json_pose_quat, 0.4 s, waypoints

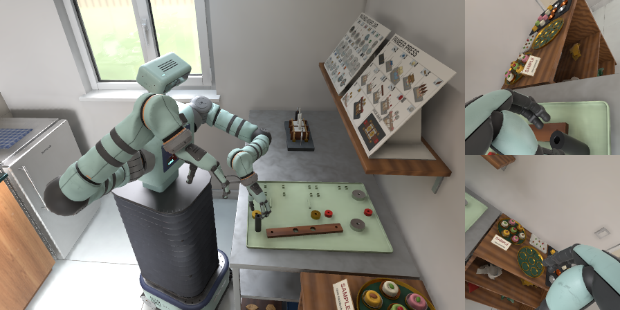R 455 -328 436, 0 0 -100, 100 0 0, 81, tips 13 -10 103, 18 89 104, 3 90 105. L 473 -55 101, 0 0 -100, -95 33 0, 38, tips 12 -14 105, 20 -64 105, 5 -65 106. Base. Camera 749 -751 874, -39 73 -57, 90 44 -4
{"right": {"position": [0.455, -0.328, 0.436], "rotation": [0.002, -0.707, -0.707, 0.001], "gripper": 0.081, "thumb": [0.013, -0.010, 0.103], "index": [0.018, 0.089, 0.104], "middle": [0.003, 0.090, 0.105]}, "left": {"position": [0.473, -0.055, 0.101], "rotation": [0.001, -0.581, 0.814, 0.000], "gripper": 0.038, "thumb": [0.012, -0.014, 0.105], "index": [0.020, -0.064, 0.105], "middle": [0.005, -0.065, 0.106]}, "base": [0.000, 0.000, 0.000]}

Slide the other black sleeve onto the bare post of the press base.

{"right": {"rotation": [0.002, -0.707, -0.707, 0.002]}, "left": {"position": [0.474, -0.053, 0.076], "gripper": 0.037, "thumb": [0.012, -0.015, 0.104], "index": [0.020, -0.065, 0.105]}}
